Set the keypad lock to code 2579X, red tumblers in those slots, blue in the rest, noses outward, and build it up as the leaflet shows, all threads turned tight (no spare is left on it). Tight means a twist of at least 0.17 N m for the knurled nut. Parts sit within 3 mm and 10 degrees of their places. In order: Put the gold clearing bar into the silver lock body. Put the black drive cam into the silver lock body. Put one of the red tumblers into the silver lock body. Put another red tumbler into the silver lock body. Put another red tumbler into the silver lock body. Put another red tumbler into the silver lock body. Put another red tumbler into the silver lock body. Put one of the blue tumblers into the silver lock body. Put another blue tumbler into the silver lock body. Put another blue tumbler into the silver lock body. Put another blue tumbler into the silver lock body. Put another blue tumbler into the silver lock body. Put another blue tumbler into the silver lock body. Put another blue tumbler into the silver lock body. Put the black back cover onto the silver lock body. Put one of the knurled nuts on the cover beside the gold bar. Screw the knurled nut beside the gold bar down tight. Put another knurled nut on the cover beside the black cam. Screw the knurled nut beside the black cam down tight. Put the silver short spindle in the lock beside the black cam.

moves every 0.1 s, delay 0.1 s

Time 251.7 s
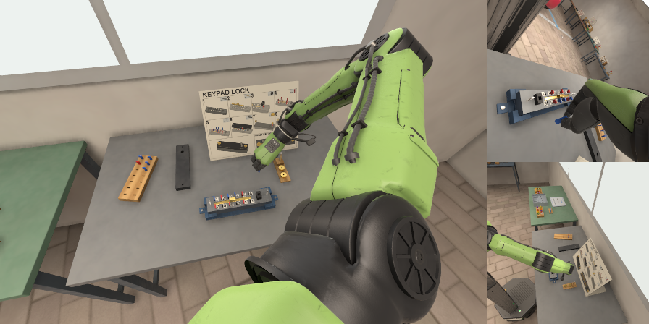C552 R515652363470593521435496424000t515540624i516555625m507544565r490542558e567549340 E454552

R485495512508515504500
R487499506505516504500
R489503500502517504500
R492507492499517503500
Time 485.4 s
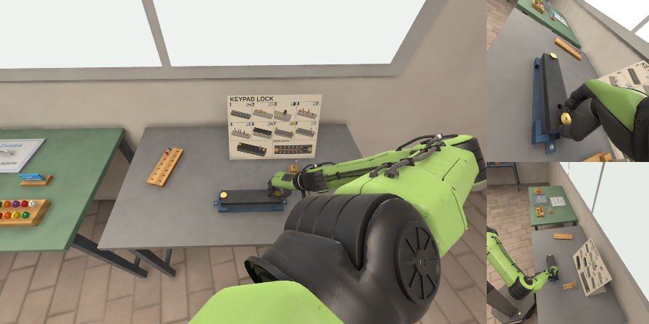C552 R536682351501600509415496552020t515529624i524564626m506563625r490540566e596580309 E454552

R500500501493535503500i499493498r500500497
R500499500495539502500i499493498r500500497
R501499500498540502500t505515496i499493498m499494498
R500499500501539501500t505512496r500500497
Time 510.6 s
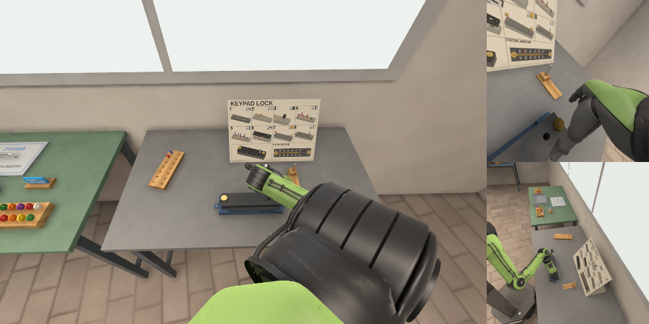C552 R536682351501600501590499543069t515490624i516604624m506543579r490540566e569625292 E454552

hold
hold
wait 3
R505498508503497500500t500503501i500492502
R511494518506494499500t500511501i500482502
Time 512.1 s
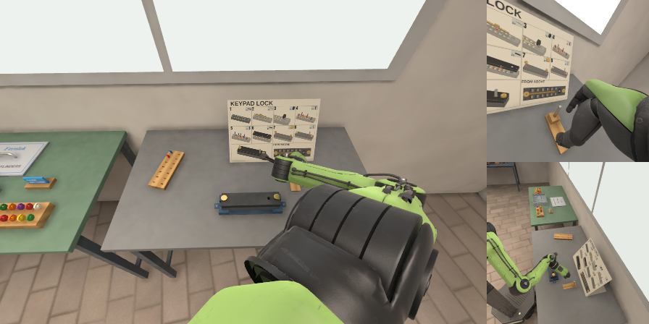C552 R549673377500597525569482571027t515516624i515571626m506543574r490540566e586605303 E454552

R510491524503482499500t501499500
R509494521501482499500t501505499i501490498m500500499r500500499
R508496517499481500500t500503500i500499500m500501500r500501500
R508497514498481500500t500504500r500500501
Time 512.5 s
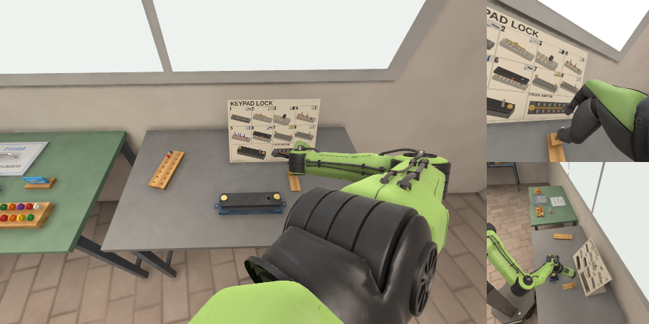C552 R553669388494596529547477585018t515521624i516565625m506543574r490540566e591590310 E454552

R508499511496482500500i500503500m500500501r500500501
R509501508494483500500t501509498i501492497m500500499r500500499
R510503504492483500500t500502500i500501500m500499500r500500499
R511503501491484501500t500504499i500497500m500500499
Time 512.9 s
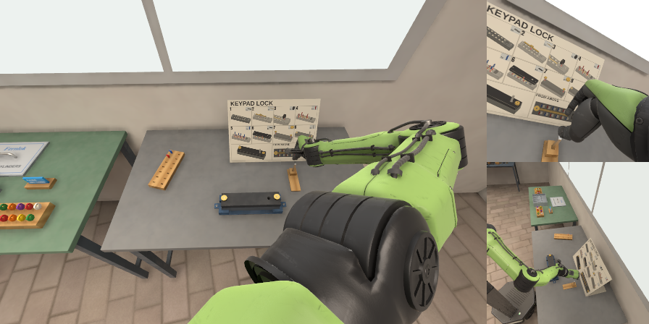C552 R556669392487597521523483596011t516527624i516563624m506544574r490540566e592576317 E454552

R510502499492488501500t500508498i500493498m500500497r500500497
R508501498494492500500t499498501i499503501m500500501r500500501
R504501498496496500500m500500502
Rr500500502
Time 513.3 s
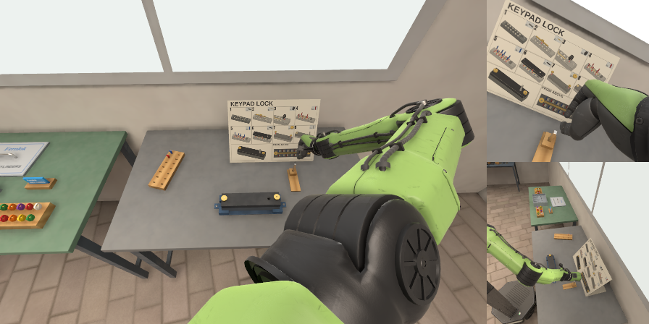C552 R560670392484598508506493600002t516534623i516558623m506544572r490540564e589569322 E454552

hold
hold
R498498501
R497497503500499499500
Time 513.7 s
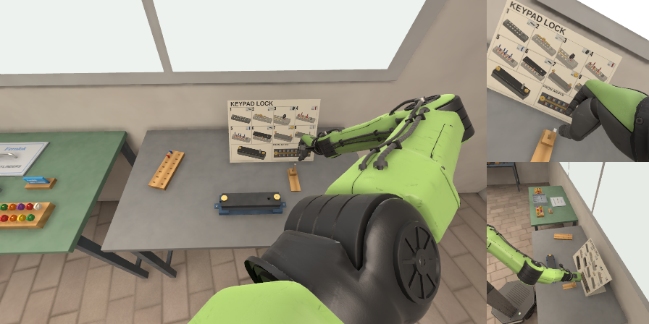C552 R561671392484599505504495600013t515527625i515566626m506544575r490540566e589568323 E454552

hold
R499499501
hold
hold
hold
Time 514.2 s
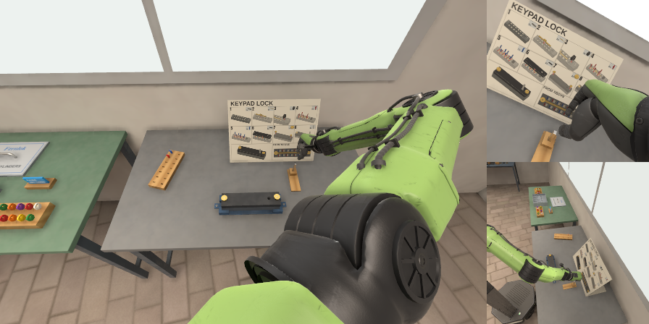C552 R560670392485599505503495600013t515527625i515566626m506544575r490540566e588567324 E454552

hold
R499505500e500505499
R499513500e500513499
R500520500e501521499
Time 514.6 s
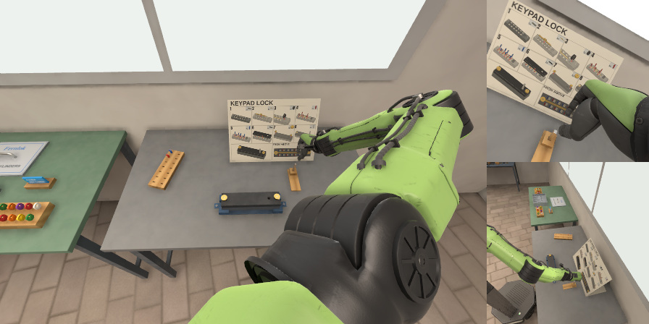C552 R560670392485599505503495600013t515527625i515566626m506544575r490540566e588566324 E454552

R500523500e501524498
R500521501e500521500
R499515501e499515501
hold
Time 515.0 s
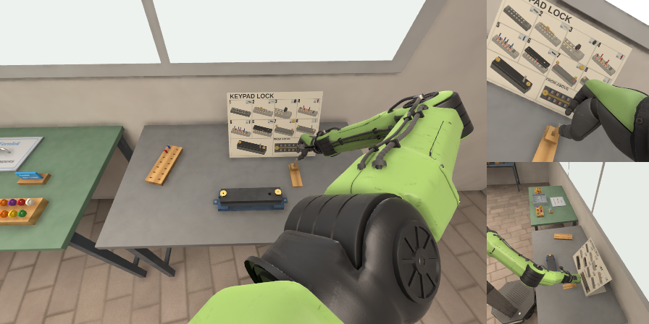C552 R560670392485599505503495600013t515527625i515566626m506544575r490540566e588566323 E454552

hold
hold
hold
hold
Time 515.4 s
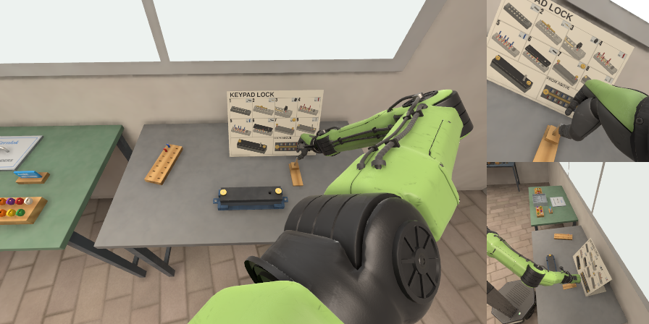C552 R560670392485599505503495600013t515527625i515566626m506544575r490540566e588567324 E454552

R500501500
R500506500e500507500
R500514499e500514500
R500519500e500519500
R500517501e500517500
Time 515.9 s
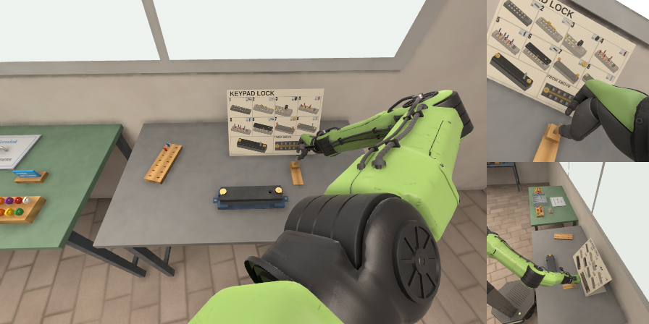C552 R560670392485599505503495600013t515527625i515566626m506544575r490540566e588567324 E454552

R499510501e500510500
Re500503500
hold
hold
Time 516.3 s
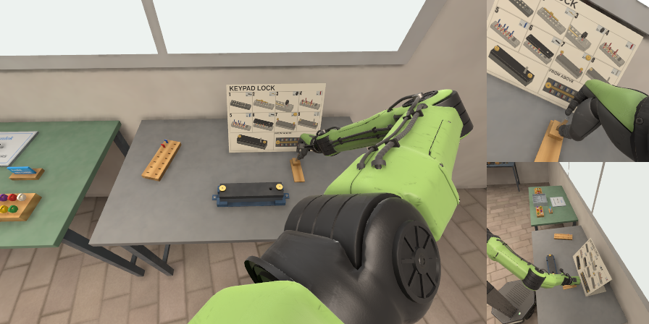C552 R560670392485599505503495600013t515527625i515566626m506544575r490540566e588567324 E454552

hold
Rt500503500i500498500
Rt500506500i500494500
Rt500506500
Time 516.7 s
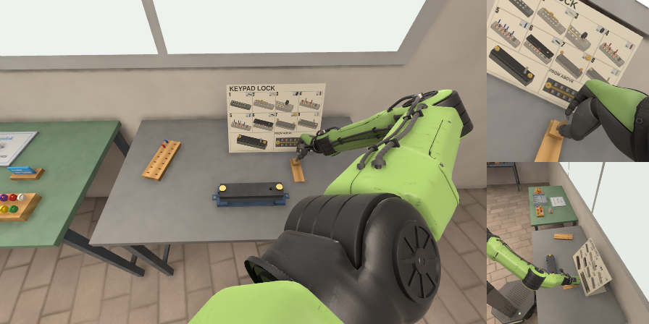C552 R560670392485599505503495600011t515529625i515565626m506544575r490540566e588567324 E454552

Rt501506500i501494500
Rt500505500i501494500
Rt500505500i501494500
Rt500505500i501494500
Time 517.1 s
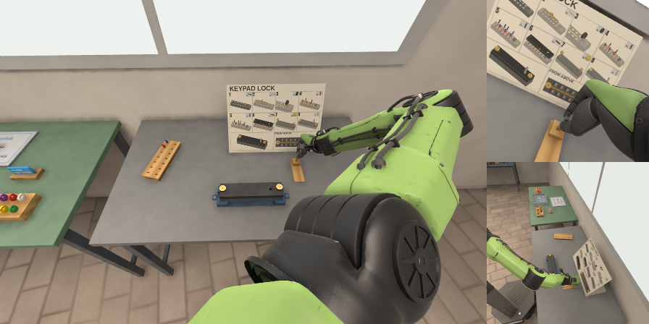C552 R560670392485599505503495600000t515536625i516557626m506544575r490540566e588567324 E454552

Rt500503499i500496499
Rt501507497i501492496m500500498r500500498
Rt501512495i502488494m500500497r500500497
Ri502489495m500500497r500500497
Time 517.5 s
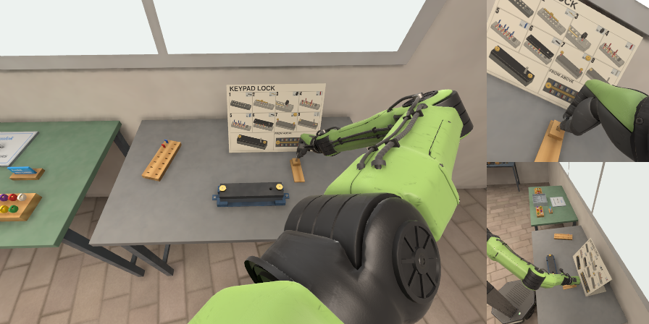C552 R560670392485599505503495600000t515536625i516555626m506544573r490540565e588567324 E454552

Rm500500497r500500497
Rm500500497r500500497
Rm500500497r500500497
hold
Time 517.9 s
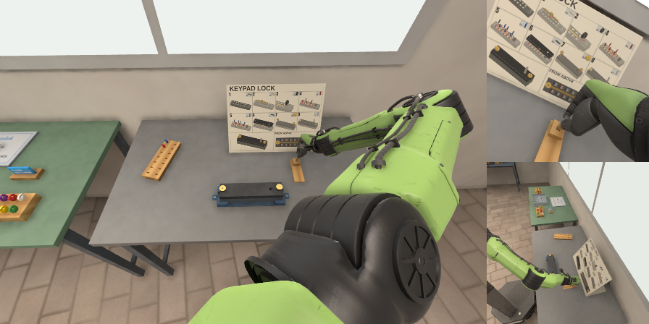C552 R560670392485599505503495600000t515538624i516556626m506544569r490540561e588567324 E454552

Rt502510497m500500497r500501497
hold
Rm500500497r500501498
hold
Rm500500497r500501498
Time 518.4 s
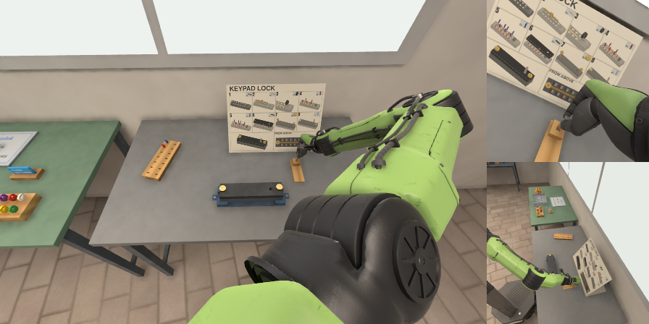C552 R560670392485599505503495600000t515537624i516555626m506544565r490542557e588567324 E454552

hold
hold
R499498499
R499493499e500493500
R500485500e500485500
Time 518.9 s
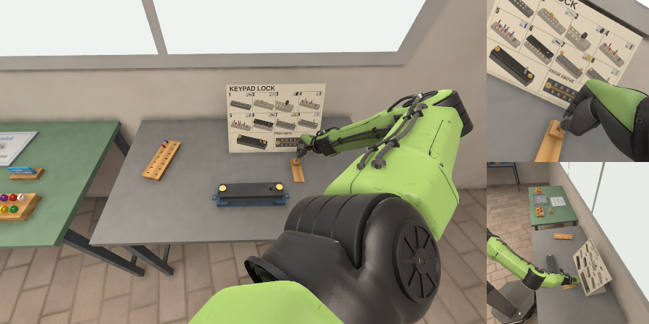C552 R560670392485599505503495600000t515537624i516555626m506544563r490542556e588567324 E454552

R500477500e498477502
R500473499e497473503
R500474498e498475502
R500478498e502481497
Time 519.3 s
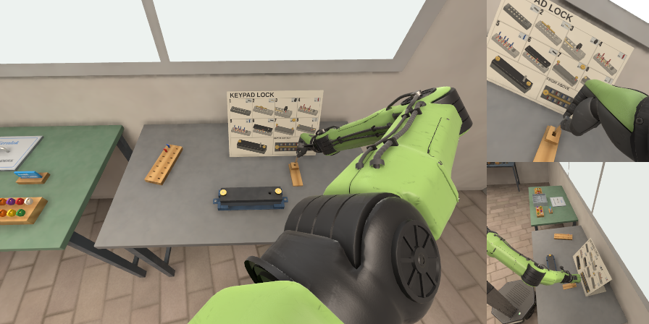C552 R560669393485599505503495600000t515537624i516555626m506544563r490542556e587566325 E454552

R501486498e503489496
R501495499e502497498
hold
hold
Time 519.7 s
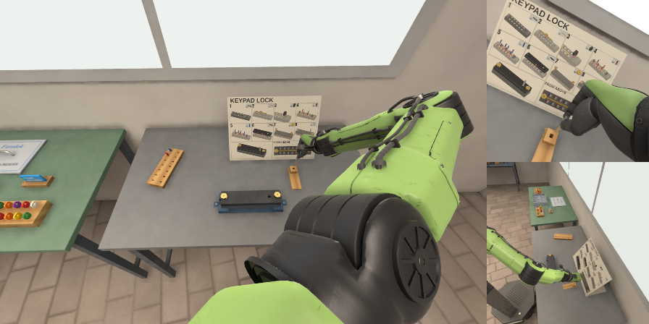C552 R560670392485599505503495600000t515537624i516555626m506544563r490542556e588567324 E454552

hold
hold
R494496502501497499500
R488493504501492498500
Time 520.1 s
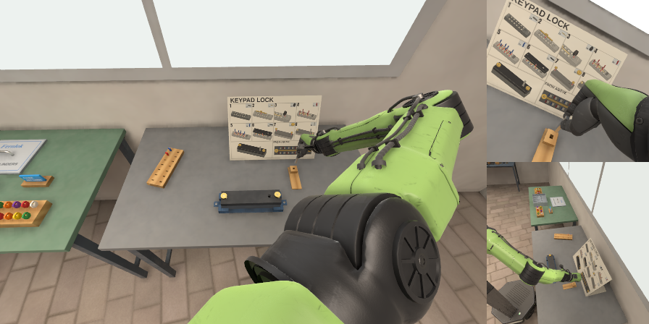C552 R560670392485599505503495600000t515537624i516555626m506544563r490542556e588567324 E454552

R481490507502487497500
R477489507502484497500
R476488506502483497500
R477488503502482497500
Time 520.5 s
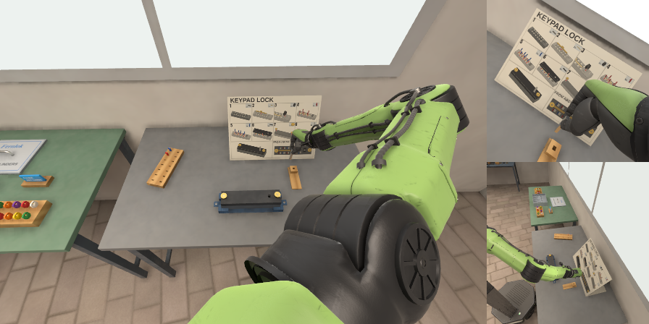C552 R552666395488599505483493598000t515537624i516555626m506544563r490542556e586565325 E454552

R478490501502482496500
R479491499501482496500
R480493496501482497500
R481494494501482497500
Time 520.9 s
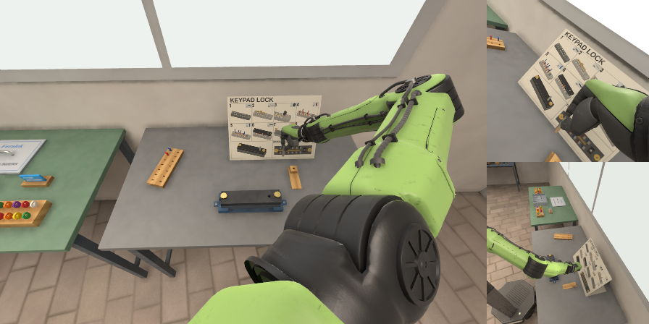C552 R543661395492600505457492590000t515537624i516555626m506544563r490542556e584562328 E454552

R483496491501482497500
R484496489500482497500
R485498487500482498500
R485499485500482498500
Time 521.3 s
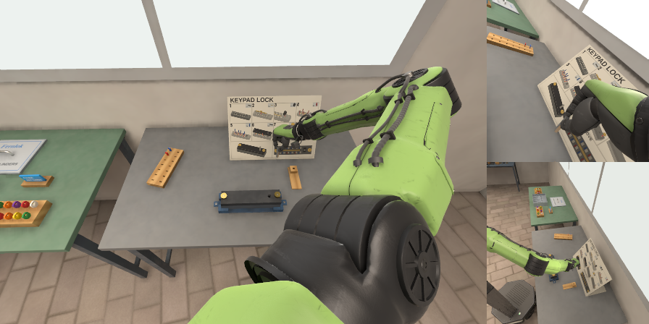C552 R536660391495600504435494576000t515537624i516555626m506544563r490542556e582560330 E454552

R487501482499482499500
R488502480498482499500
R489503477498482499500
R490504475498482499500
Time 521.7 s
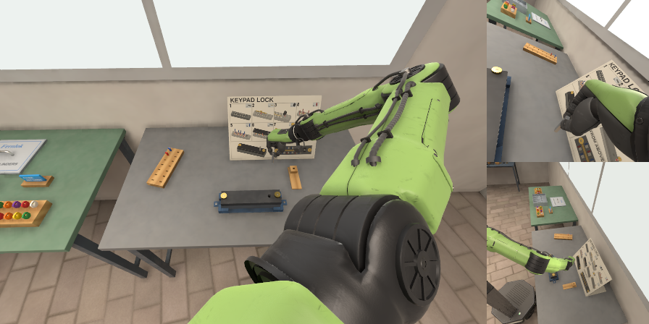C552 R531660383497600502417496556000t515537624i516555626m506544563r490542556e581559331 E454552

R492505473497482500500
R494505471496483501500
R495506468496483501500
R496506465495482502500
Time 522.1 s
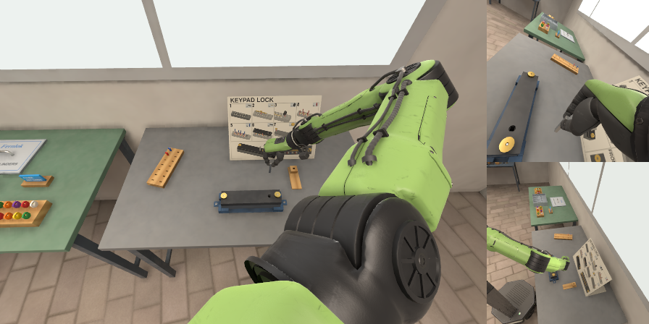C552 R528662373497600498407498536000t515537624i516555626m506544563r490542556e580558332 E454552

R498506463494482502500
R499505463494484503500
R500504468495487503500
R501502476496491502500
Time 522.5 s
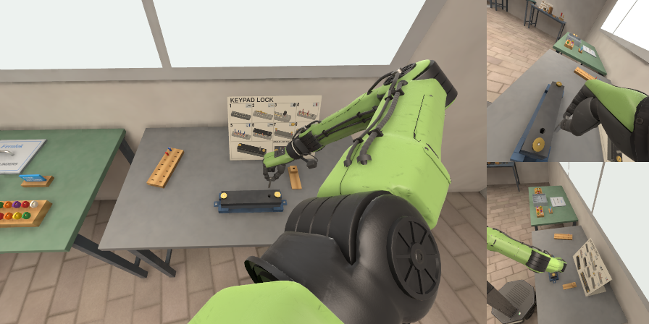C552 R527665356495599488401496509000t515537624i516555626m506544563r490542556e579558332 E454552

R501500487497495501500
R500500495
hold
hold
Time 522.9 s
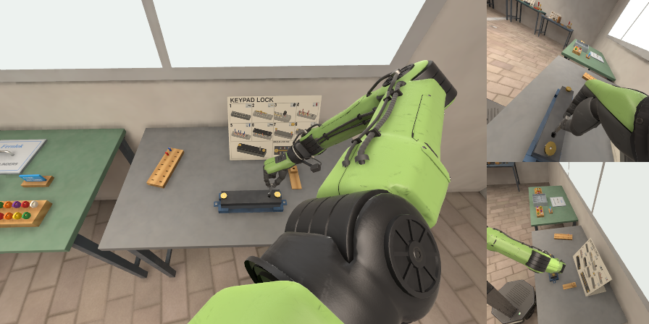C552 R527666351494599485400495503000t515537624i516555626m506544563r490542556e579559332 E454552

R500500500501499498500
R499501501502498497500
R499501500
hold
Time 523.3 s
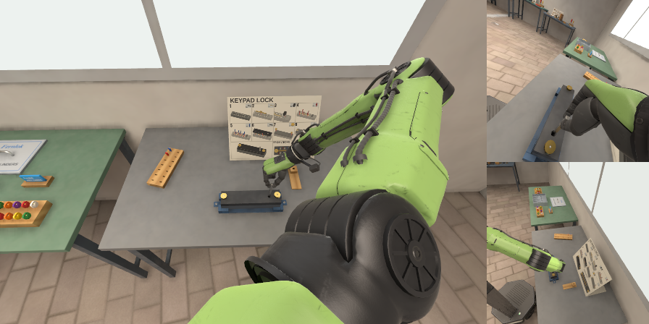C552 R527666351497599486400497502000t515537624i516555626m506544563r490542556e578558333 E454552

hold
hold
R500502501e499502501
R499507501e499507501
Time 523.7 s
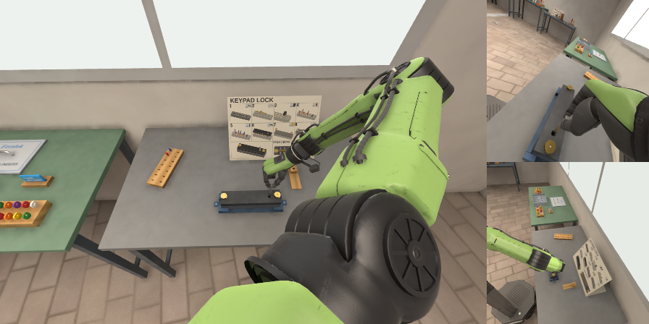C552 R527666351497599486400497501000t515537624i516555626m506544563r490542556e578558333 E454552

R499511500e499511501
R499510500e499510501
R500505500
hold
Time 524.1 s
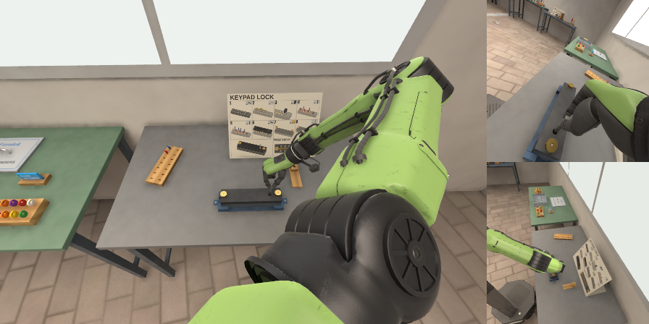C552 R527666351497599486400497501000t515537624i516555626m506544563r490542556e578557333 E454552

hold
hold
hold
R500501500
R500503500
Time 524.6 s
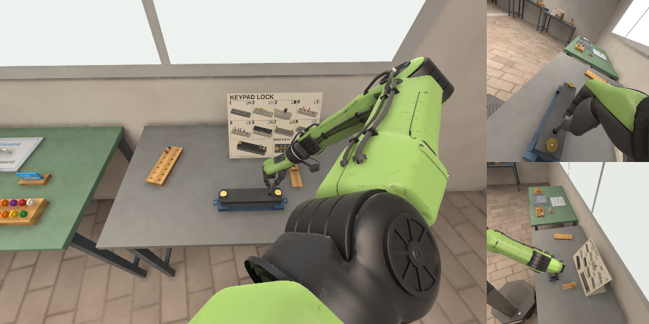C552 R527666351497599486400497501000t515537624i516555626m506544563r490542556e578558333 E454552

R500505500
hold
hold
hold
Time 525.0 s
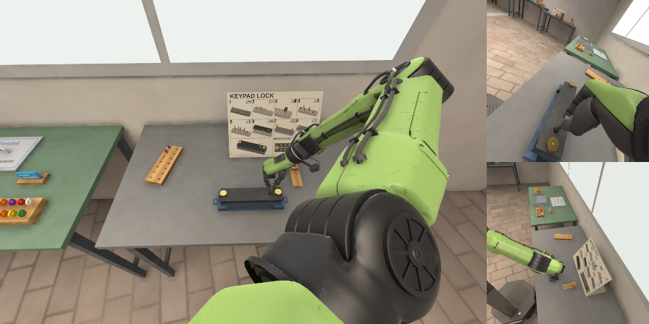C552 R527666351497599486400497501000t515537624i516555626m506544563r490542556e578558333 E454552

R499501500
R499503499
R500505500
hold
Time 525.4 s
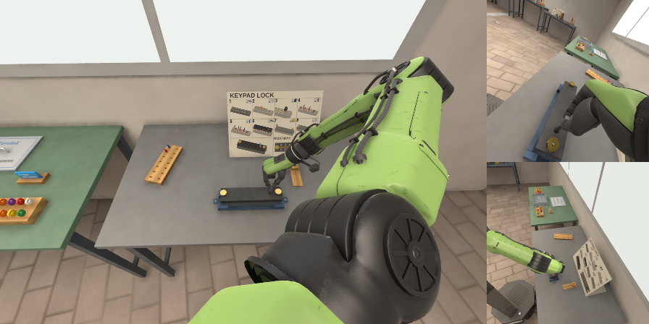C552 R527666351497599486400497501000t515537624i516555626m506544563r490542556e578558333 E454552

R500501500
hold
hold
hold
R500501500
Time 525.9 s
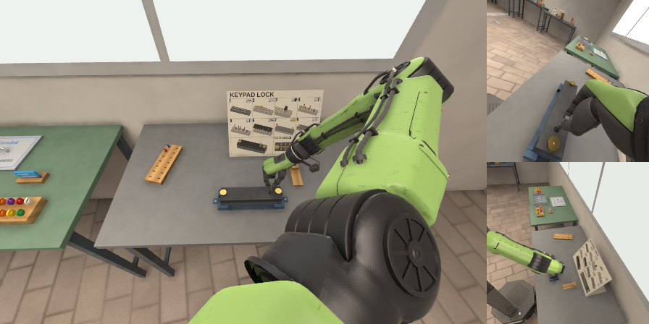C552 R527666351497599486400497501000t515537624i516555626m506544563r490542556e578558333 E454552

R500506500e499505501
R500511500e499510501
R500512500e499512501
R499507500
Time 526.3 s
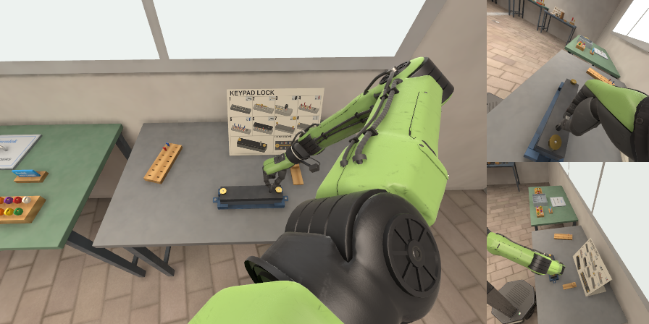C552 R527666351497599486400497501000t515537624i516555626m506544563r490542556e578557333 E454552

hold
hold
hold
hold
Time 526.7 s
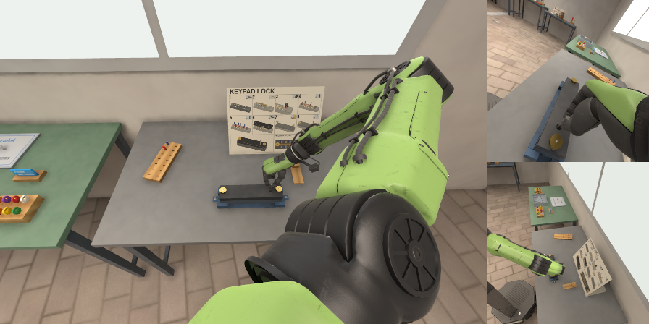C552 R527666351497599486400497501000t515537624i516555626m506544563r490542556e578558333 E454552

Rt501509497i502491496m500501500r500501500
Rt500503499i500496499r500501500
Rt500499500i500501500m500499500r500499500
Rt500498500i500502500m500499500r500499500
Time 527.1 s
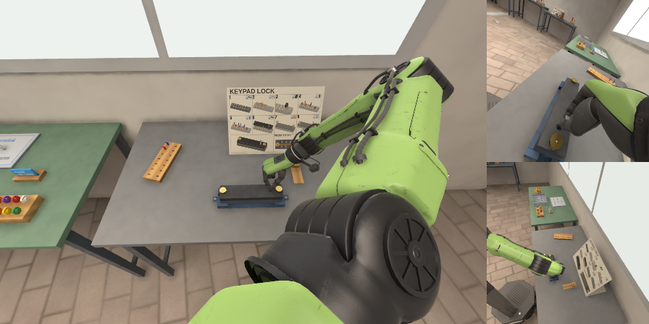C552 R527666351497599486400497501000t515537624i516556626m507545563r490543556e578558333 E454552

Rt500497500i500503500
Rt500496500i499504500
Rt500494500i499508500m500500502r500499504
Rm500499507r500499505
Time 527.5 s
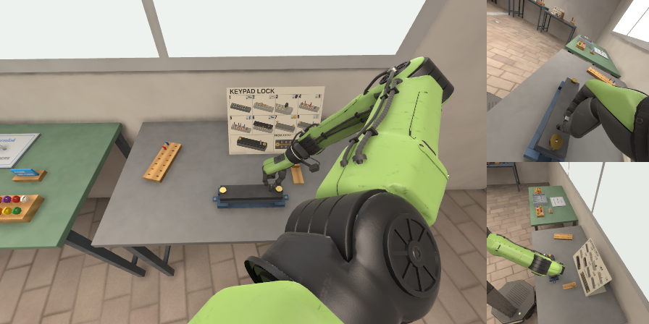C552 R527666351497599486400497501005t515533624i516560626m507544563r490542556e578558333 E454552

Rm500500505r500499505
Rm500500503r500499506
Rm500500502r500499505
hold
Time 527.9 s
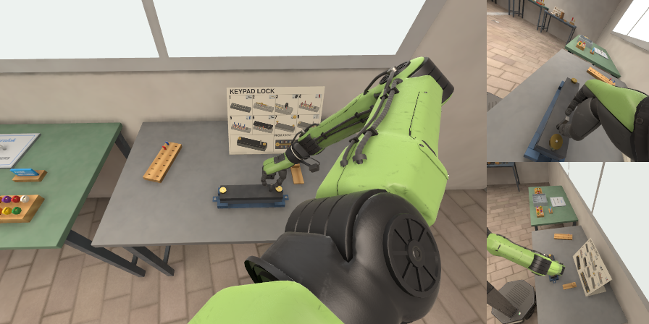C552 R527666351497599486400497501011t515529624i515566626m507543569r490540563e578558333 E454552

Rm500500502r500500502
Rm500500502
Rm500500502
Rm500500502
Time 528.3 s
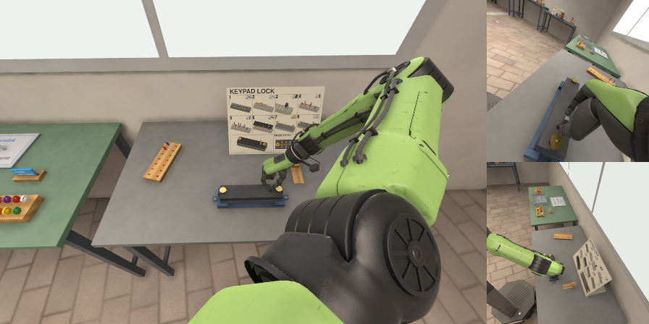C552 R527666351497599486400497501011t515529624i515566626m507543571r490540566e578558333 E454552

R500499500m499500502
R500495500e499495501
R500487500m500501501e499487500
R500479499e499480500
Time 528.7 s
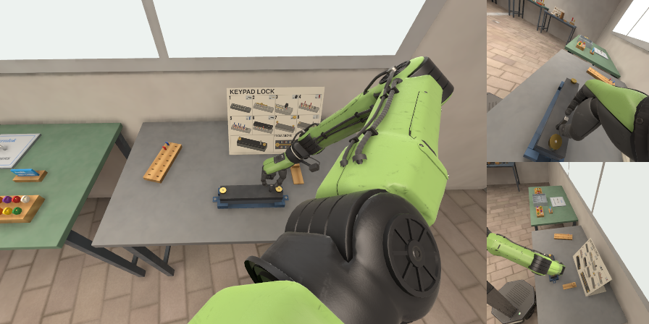C552 R527666351497599486400497501011t515529624i515566626m506543573r490540566e578558333 E454552

R500475499e499477500
R500476499e500477500
R500481499e500480500
R500490499e500489500
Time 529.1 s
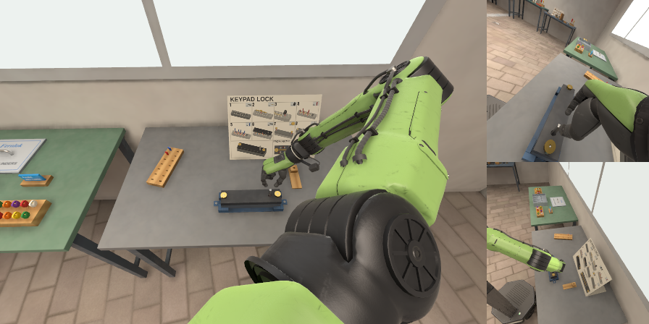C552 R527666351497599486400497501011t515529624i515566626m507544574r490540566e578559334 E454552

hold
hold
hold
hold
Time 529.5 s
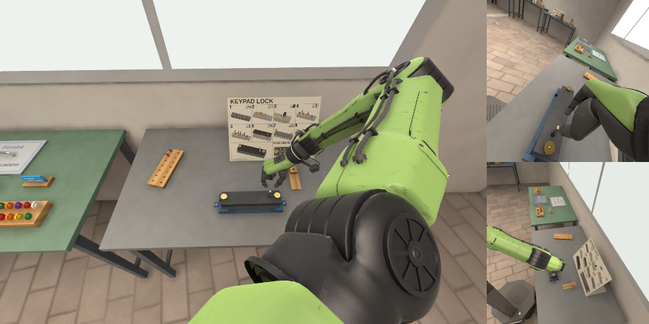C552 R527666351497599486400497501011t515529624i515566626m507544574r490540566e578558333 E454552

R499497494497498501500t500498500i499501500
R497494487493496503500t500490500i499509500
R496490480489495505500t500482500i500517500
R496486474486494507500t500484500i500516500
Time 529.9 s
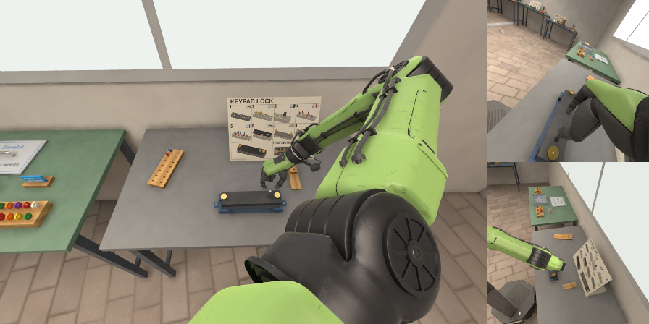C552 R526665347495598480400494498020t515523624i515572626m507544574r490540566e577558334 E454552

R497483472484493508500
R499481472483493507500
R500479473483493507500
R501478475484493507500
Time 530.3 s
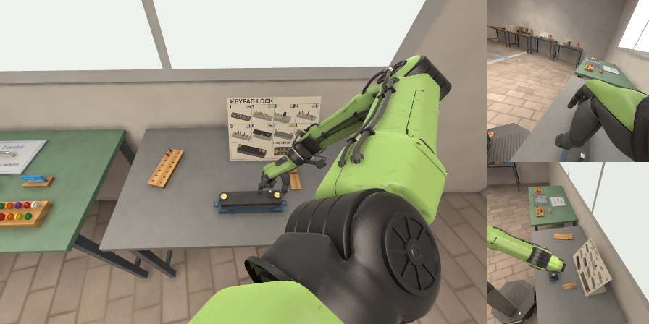C552 R525657335488590457402483491039t515510624i515584626m507544574r490540566e577557334 E454552

R503477476484492507500
R504476478484492506500
R504479482487494505500
R503485488490496503500
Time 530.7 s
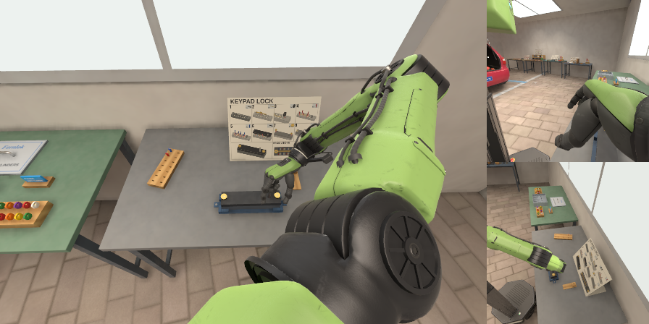C552 R526647325486576437405471485040t515509624i515584626m507544574r490540566e576557335 E454552

R502492493
R501497497498499501500
hold
R500499500500500500500
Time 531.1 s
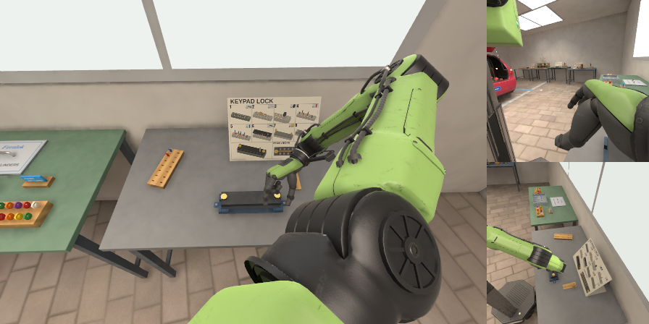C552 R527644322486571431407468485040t515509624i515584626m507544574r490540566e576557335 E454552

hold
hold
hold
hold
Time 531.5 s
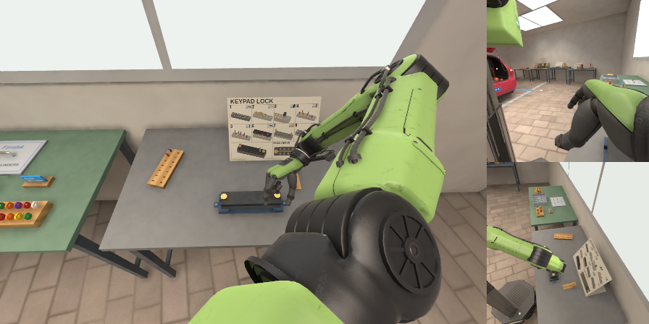C552 R527644322486571431407468485040t515509624i515584626m507544574r490540566e576557335 E454552

hold
hold
hold
hold
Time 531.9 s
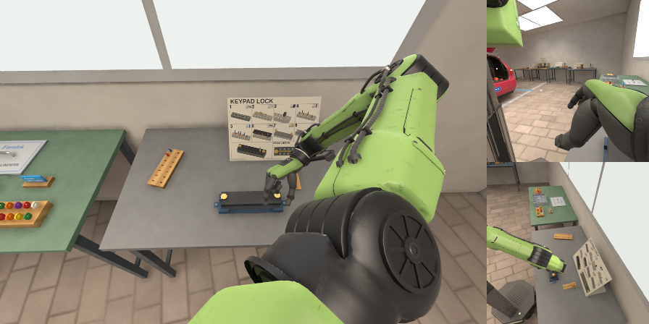C552 R527644322486571431407468485040t515509624i515584626m507544574r490540566e576557335 E454552

done
